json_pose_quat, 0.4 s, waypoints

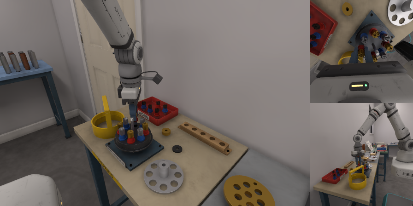R 444 290 911, 0 0 -100, -58 -81 0, 19. Base. Camera 227 -193 1243, 47 74 -47, 84 -54 -1
{"arm": {"position": [0.444, 0.290, 0.911], "rotation": [0.002, -0.952, 0.306, 0.000], "gripper": 0.019}, "base": [0.000, 0.000, 0.000]}

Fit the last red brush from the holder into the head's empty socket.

{"arm": {"position": [0.445, 0.289, 0.897], "gripper": 0.013}}
